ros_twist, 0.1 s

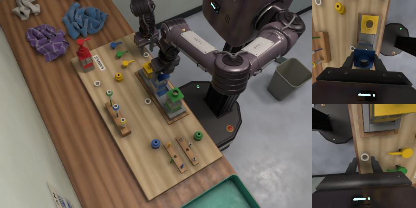R 329 -218 68, 1 1 -100, 100 1 1, 42. L 382 0 173, 8 -9 -99, -100 -1 -8, 55. Base. Camera 770 558 1168, -26 -40 -88, -86 50 3

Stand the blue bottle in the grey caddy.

right_twist: {linear: {x: 0.009, y: -0.001, z: -0.014}, angular: {x: -0.01, y: 0.04, z: -0.04}}
right_gripper: {position: 0.042}
left_twist: {linear: {x: -0.015, y: 0.017, z: -0.009}, angular: {x: 0.00, y: 0.00, z: 0.00}}
left_gripper: {position: 0.050}
cmd_vel: {linear: {x: 0.000, y: 0.000}, angular: {z: 0.00}}
